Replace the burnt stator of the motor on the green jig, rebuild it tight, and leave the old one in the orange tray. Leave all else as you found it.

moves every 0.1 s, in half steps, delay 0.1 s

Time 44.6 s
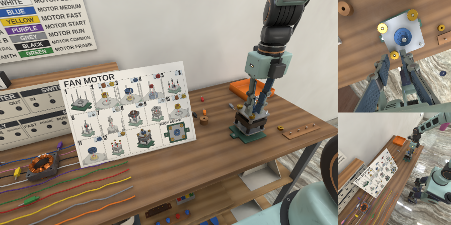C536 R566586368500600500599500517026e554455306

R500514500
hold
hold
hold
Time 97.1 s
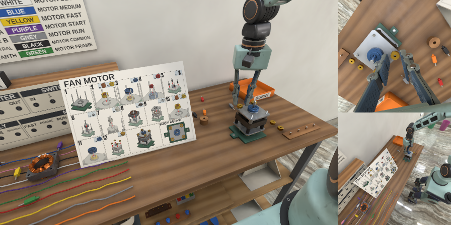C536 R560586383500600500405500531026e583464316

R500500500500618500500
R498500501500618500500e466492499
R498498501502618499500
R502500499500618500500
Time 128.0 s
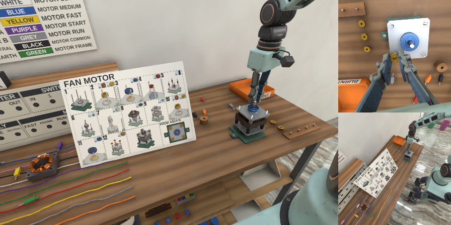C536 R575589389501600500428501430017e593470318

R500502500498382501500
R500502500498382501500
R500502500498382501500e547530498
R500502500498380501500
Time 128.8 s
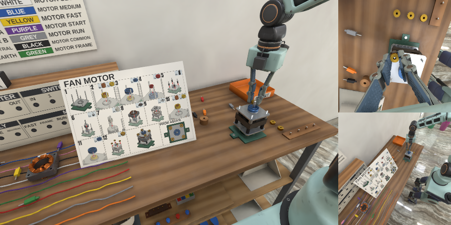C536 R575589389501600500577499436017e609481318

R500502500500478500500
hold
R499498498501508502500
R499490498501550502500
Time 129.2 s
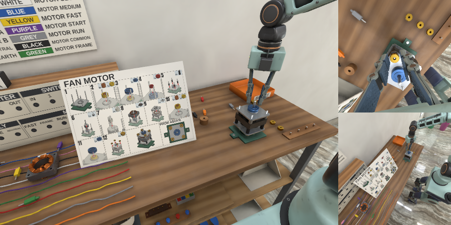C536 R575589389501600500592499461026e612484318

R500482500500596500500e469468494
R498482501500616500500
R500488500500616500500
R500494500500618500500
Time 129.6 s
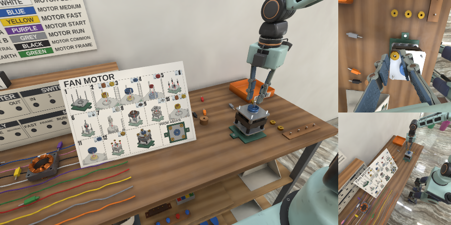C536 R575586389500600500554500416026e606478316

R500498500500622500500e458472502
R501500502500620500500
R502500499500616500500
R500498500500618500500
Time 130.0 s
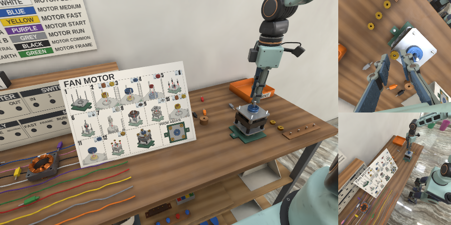C536 R575586389500600500467500405026e596471316

R500498500500620500500e463482503
R500500500500616500500
R500500500500618500500
R500500500500620500500
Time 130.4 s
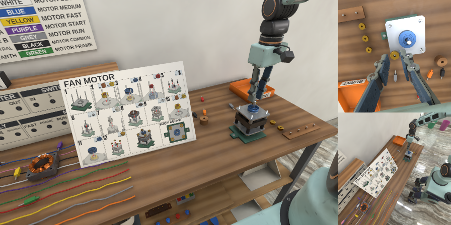C536 R575586389500600500406500466026e588467317

R500500500500618500500e468490502
R500500500500620500500
R500500500500618500500
R500498500500620500500e469494501
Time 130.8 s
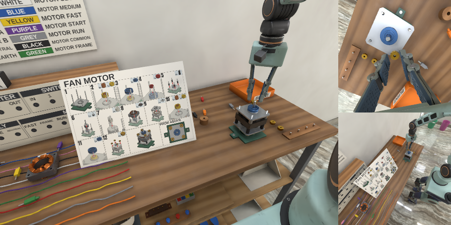C536 R575586389500600500415500552026e580464318

R500498500500618500500
R500500500500616500500
R500500500499618498500
R500500500499618498500e476496504
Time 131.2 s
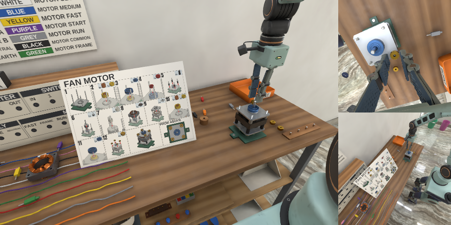C536 R575585389500600500488500599026e573463318

R500500500502620499500
R502502499502618499500
R499500498500620500500
R498500501500616500500
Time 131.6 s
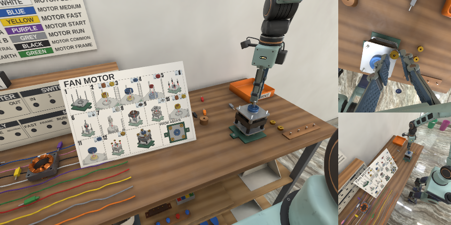C536 R575586389500600500577500563026e566462319

R501502502500606500500e482500505
R500514500500564500500
R502524499500522500483
R500520500
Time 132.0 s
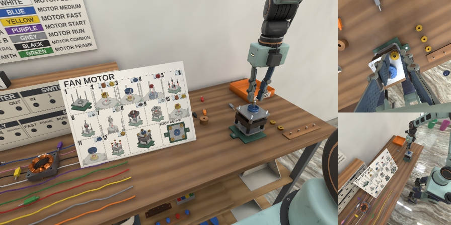C536 R575587389500600500600500508026e563463320

hold
R500500500
hold
hold
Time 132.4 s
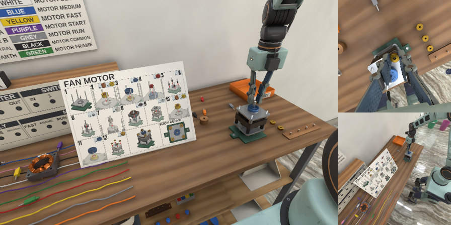C536 R575589389500600500600500506019e563463322

hold
hold
R500500500500450500500
R500500500500400500500
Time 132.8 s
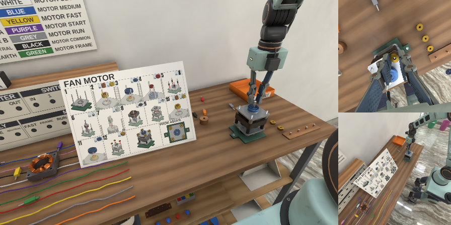C536 R575589389500600500599500511018e563463322

R500500500500382500500
R500500500500382500500
R500500500500382500500
R500500500500382500500
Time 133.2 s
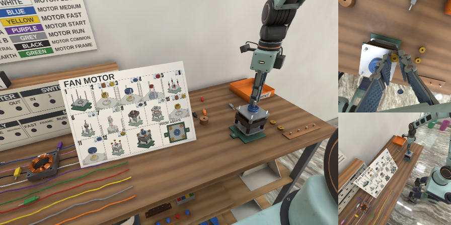C536 R575589389500600500554500584018e568464321

R500500500500382500500
R500500500500382500500e534504494
R500500500500382500500
R500500500500382500500
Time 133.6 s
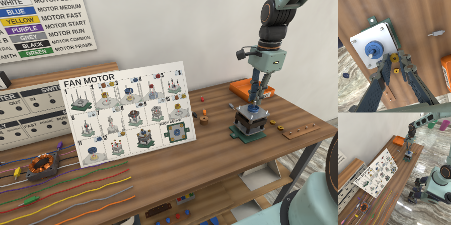C536 R575589389501600500469500595018e574464320

R500500500500380500500
R500500500498380501500e538510496
R500500500498382501500
R500500500498382501500
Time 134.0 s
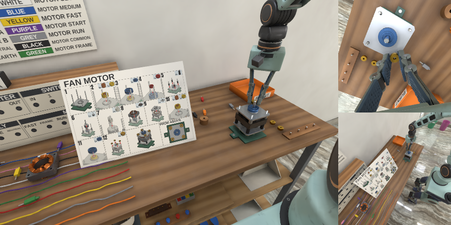C536 R575589389500600500406500535018e581466319

R500496500500380500500e540512495
R500494500500388500500
R502496499500430500500
hold
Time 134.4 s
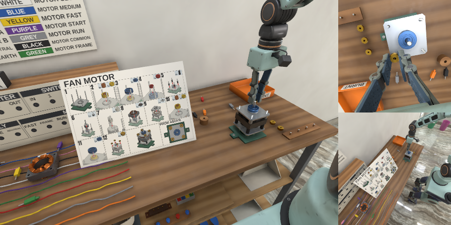C536 R575588389500600500411500454018e589468318

R500500500500496500500
hold
hold
R500480500
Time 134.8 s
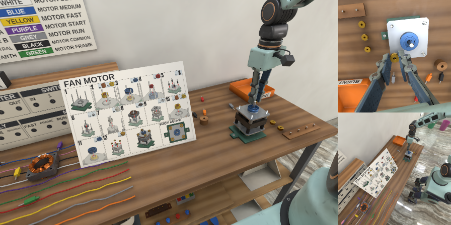C536 R575588389500600500413500450018e590468318

R501462502500502500500
R512464514500504500500
R527480530498508501500
R546508551498510501500
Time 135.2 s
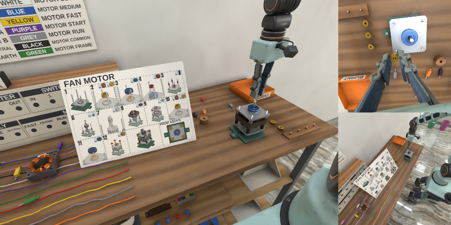C536 R577582391500600500412500452018e589467316

R557538563500508500500
R556566561502508499500e536564558
R547582553502508499500
R535586537502508499500
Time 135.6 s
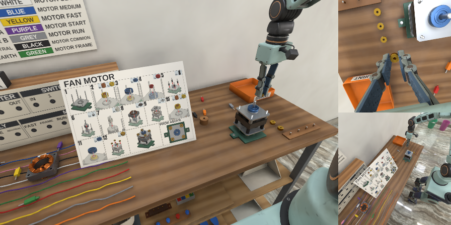C536 R590594404500600499409499459018e597481329

R521582524503508498500
R511570512503508498500
R503556505502508499500
R501542502502506499500
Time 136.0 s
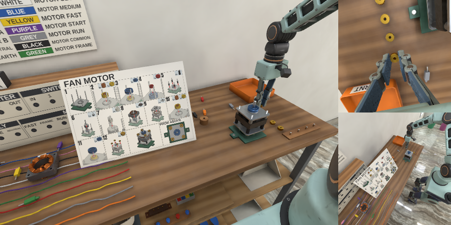C536 R593608408500600499407500464018e598489335

R500532500
R500526500
R500522500500500500516
R500512500
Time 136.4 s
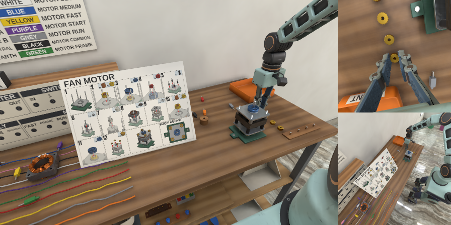C536 R593615408501600500406500465018e599492338

hold
hold
hold
hold
R500476500
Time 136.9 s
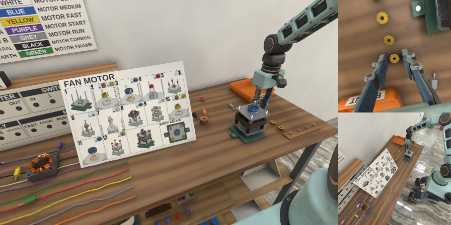C536 R593616408501600500406501465034e599493338

R498450501500500500540e503476479
R496420498501500502540
R496402491500500500540
R489388483500500500540
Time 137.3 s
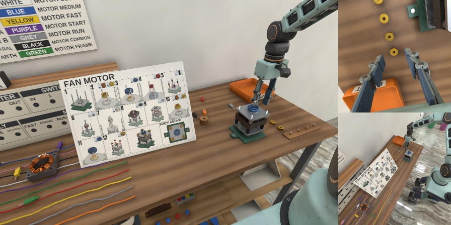C536 R593603407500600500406500465053e599488334

R481382475498500501540
R468390456498500501530
R455404441e469432432
R440432425e462436429
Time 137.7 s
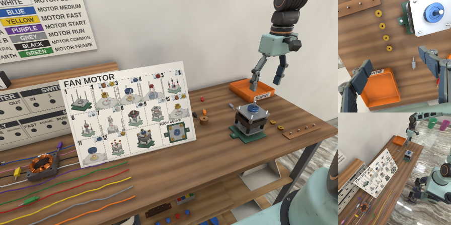C536 R587579400500600501406501465104e593473323

R436464415e457444432
R438496419
R449520431
R468538456
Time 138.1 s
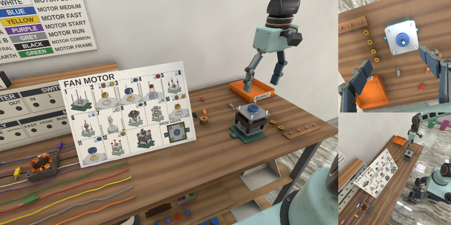C536 R574573383501600501406501465104e584461308

R482548476
R492552491
R498554497
R499554498
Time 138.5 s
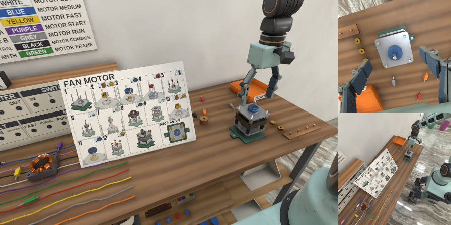C536 R570584378500600500406500465104e583461308

R500550500
R500540500
R500530500
R500516500
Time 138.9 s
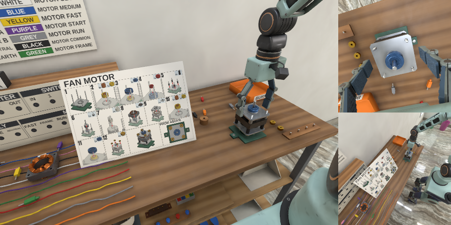C536 R570594378500600500406500465104e585464314

hold
hold
hold
R500500500500500500469
hold
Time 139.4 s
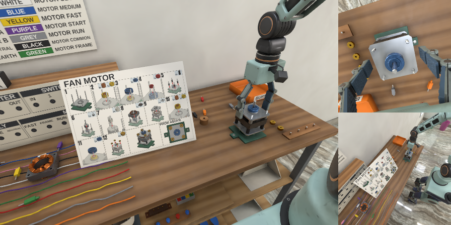C536 R570595378500600500406500465104e585465316

hold
hold
hold
hold
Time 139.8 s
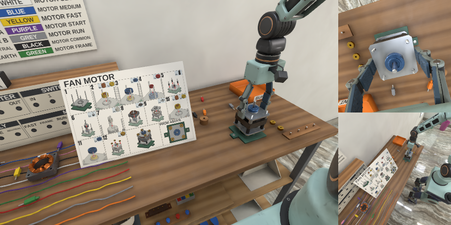C536 R570595378500600500406500465083e585465316

hold
hold
R500478500e503494486
R500456500
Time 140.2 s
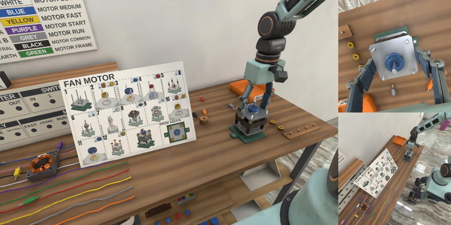C536 R570595378500600500406500465083e585465316

R500442500
R500440500
R500440500
R496442498
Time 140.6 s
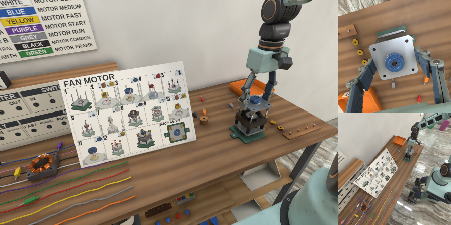C536 R570584378500600500406500465083e583461309

R480454485
R464468471
R451492456
R445512450
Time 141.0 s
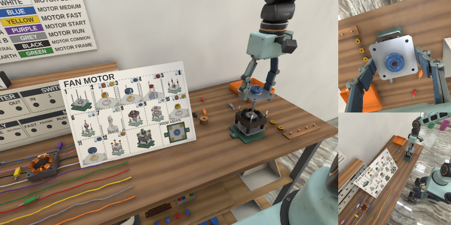C536 R565574374500600501406501465083e575455300

R443528451
R444536453e488496496
R452544457
R458548463
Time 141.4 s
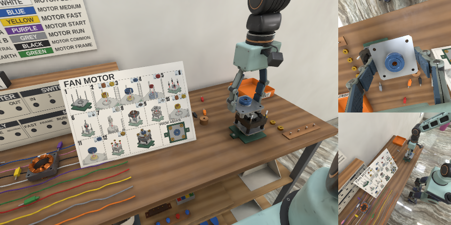C536 R554579364501600500406501465083e571454298

R463550470
R471548474
R476550478
R481550482
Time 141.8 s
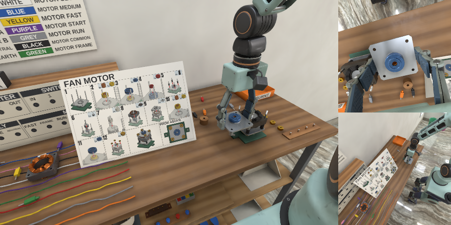C536 R546590357500600500406500465083e571456303

R484548487
R488548489
R489548491
R491548494
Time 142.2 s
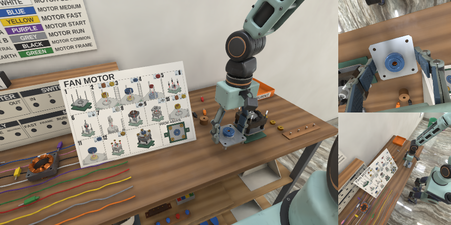C536 R542601354500600500406500465083e571459312

R495548496
R498546497
R499536498
R500526500500500500521
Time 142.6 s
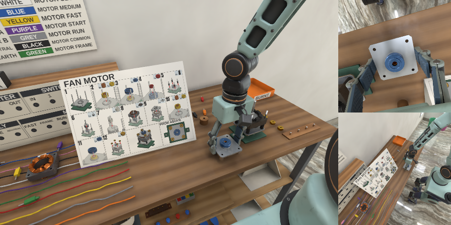C536 R541612353500600500406500465083e568464322

R500514500
hold
hold
hold
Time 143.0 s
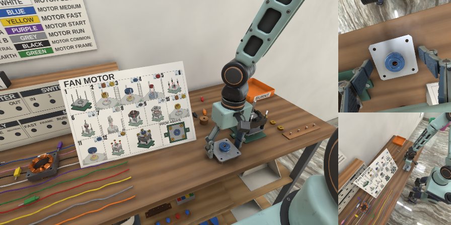C536 R541616353500600500406500465104e566466325

hold
R500478500e514490481
R500454500e521476459
R503438501503502501500e518466440
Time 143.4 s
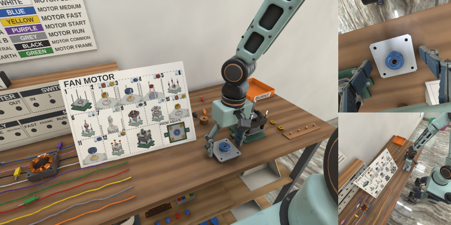C536 R541612353500600500406500465104e567465324

R506426506507500503496e514460423
R518412517509500503500e513458405
R533400528511500505500
R551404543511500505500
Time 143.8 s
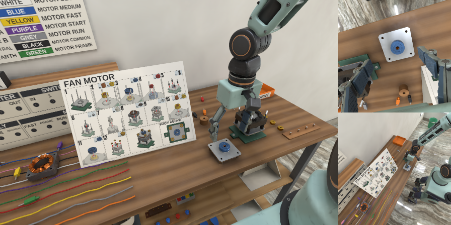C536 R544595355499600506406501466100e570457307

R563420554511500505500
R575436568512500507500
R580454569513500506500
R577476564512500504500
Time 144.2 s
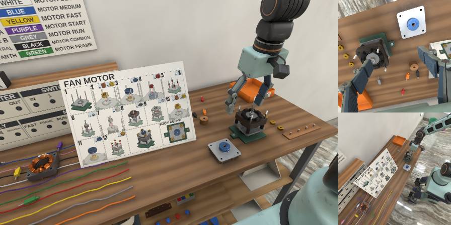C536 R558579367494599515406500466100e570452291

R566496555512500504500
R544520538511500502500
R523538520511500502500
R508550509
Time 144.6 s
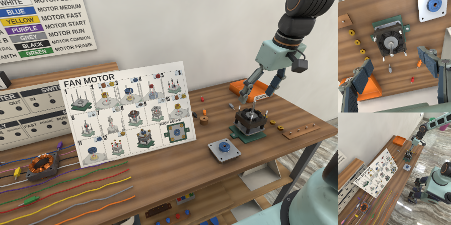C536 R570580377491597522406500465100e579455294

R504552502
R499552498
R499550498
R500550500
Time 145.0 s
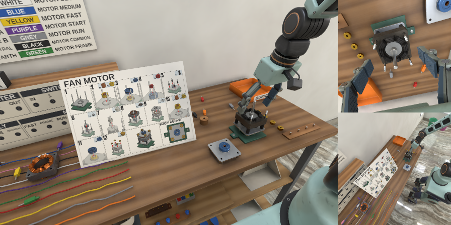C536 R571592378491597524406500465100e585459303

R500548500
R500538500
R499526498
R499516498
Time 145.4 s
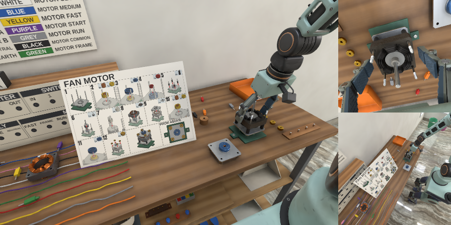C536 R571600378491597524406500465100e586462309

hold
hold
hold
R500498500500500500469
hold
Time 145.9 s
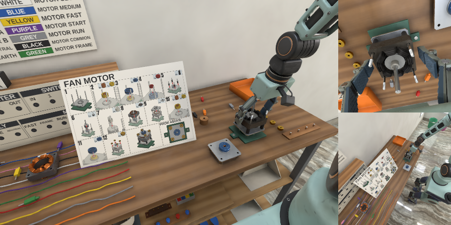C536 R571602378491597524406500465100e586463310

hold
hold
hold
hold
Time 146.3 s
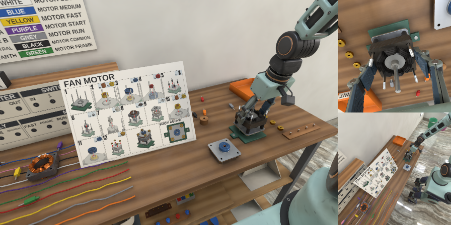C536 R571601378491597524406500465080e586463310

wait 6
R498502501
hold
hold
R500480500
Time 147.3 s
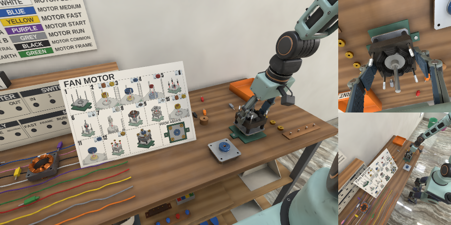C536 R571601378491597524406500465079e586463310

R498456501e503484464
R499438503e498478453
R500430500e491478451
R500428500e484478451
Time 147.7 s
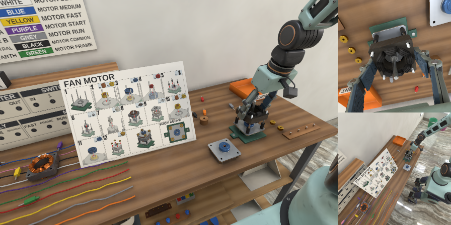C536 R570594378491597524406500466079e586460304

R501430502e479480454
R501436502
R502440503
R509452520
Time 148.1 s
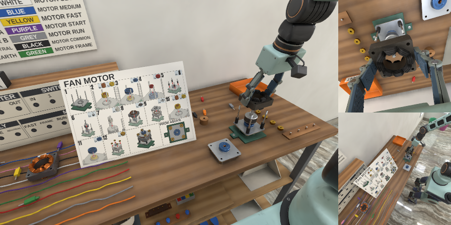C536 R570580378491597524406500465079e581455294

R520470544
R534494576
R544514598
R547528610
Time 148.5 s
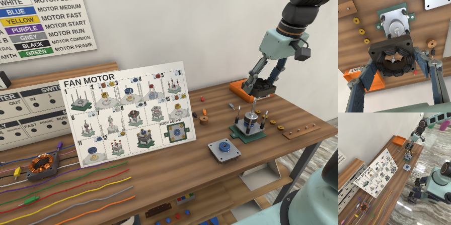C536 R575573387491597524406500465079e585457298

R549536612
R550540611
R549542609e540582584
R548542607
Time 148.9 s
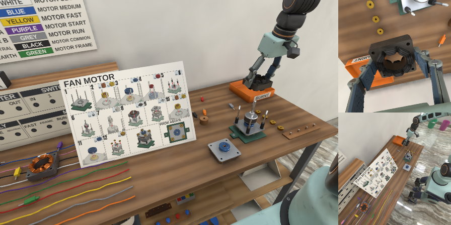C536 R585582411491597523406499465079e596472318

R549542605
R546542601
R542542595
R532534577
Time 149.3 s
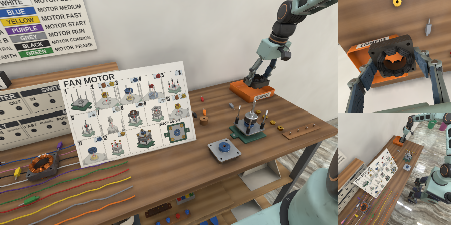C536 R597594436490597523406499465079e601498340

R525526558503500498500
R518516541
R512510525
R506500513
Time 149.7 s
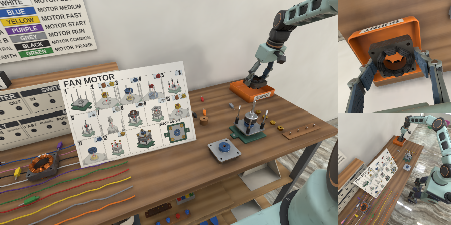C536 R601601447491597523406500465079e599509347

hold
hold
hold
hold
